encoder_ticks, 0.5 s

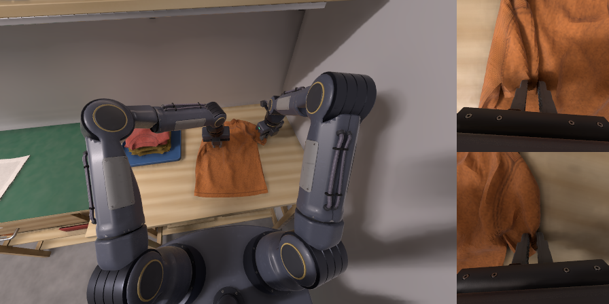R joints -9 44 -22 88 0 39 -28, 565 -245 816, 17 7 -98, 35 -94 0, 12. L joints -7 59 31 83 -60 60 59, 538 -16 822, 17 -1 -98, -7 -100 0, 17. Torso joints 447. Base. Head -7 54. Camera 46 -9 1451, 58 -7 -81, -12 -99 0
1940,2544,1797,3044,2048,2495,1733,12,1968,2719,2405,2988,1366,2726,2714,17,447,0,0,2048,1971,2666

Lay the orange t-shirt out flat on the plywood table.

1934,2548,1796,3045,2046,2498,1741,6,1961,2724,2405,2981,1368,2729,2716,0,447,0,0,2048,1971,2666
